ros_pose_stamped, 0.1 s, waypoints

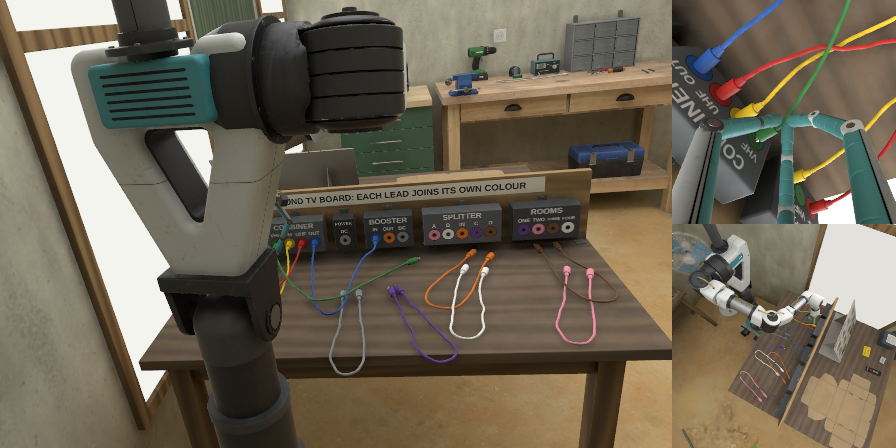R 549 191 61, 13 2 -99, -60 80 -7, 3, tips 0 -9 199, 7 6 198, -1 5 197. Base. Camera -497 -338 616, 87 29 -40, 27 -96 -11
pose: {position: {x: 0.5493, y: 0.1913, z: 0.0608}, orientation: {x: -0.319, y: 0.945, z: -0.013, w: 0.065}}
gripper: {position: 0.0029}
thumb: {thumb_x: 0.0000, thumb_y: -0.0091, thumb_z: 0.1988}
index: {index_x: 0.0069, index_y: 0.0060, index_z: 0.1981}
middle: {middle_x: -0.0009, middle_y: 0.0053, middle_z: 0.1974}
base: {forward: 0.0000, left: 0.0000, turn_left: 0.000}

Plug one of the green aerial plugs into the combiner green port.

pose: {position: {x: 0.5628, y: 0.1951, z: 0.0648}, orientation: {x: -0.320, y: 0.945, z: -0.012, w: 0.071}}
gripper: {position: 0.0061}
thumb: {thumb_x: 0.0000, thumb_y: 0.0061, thumb_z: 0.1937}
index: {index_x: -0.0080, index_y: -0.0048, index_z: 0.1913}
middle: {middle_x: 0.0113, middle_y: -0.0063, middle_z: 0.1906}
base: {forward: 0.0000, left: -0.0002, turn_left: 0.000}
